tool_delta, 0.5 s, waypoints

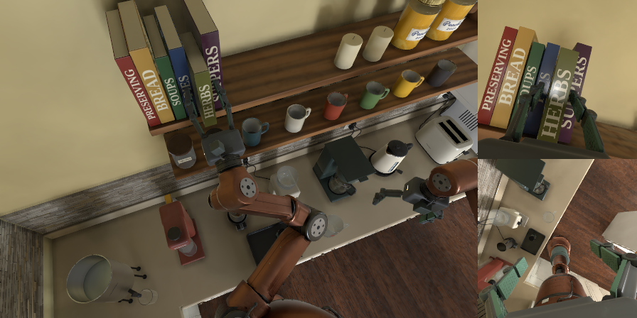R 514 858 264, 0 100 0, 91 0 -42, 138. L -97 509 468, -33 -31 89, 94 0 35, 64. Camera 2499, -1 88 48, 100 1 0

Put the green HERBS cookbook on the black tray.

R500500500 L498500501500500500458
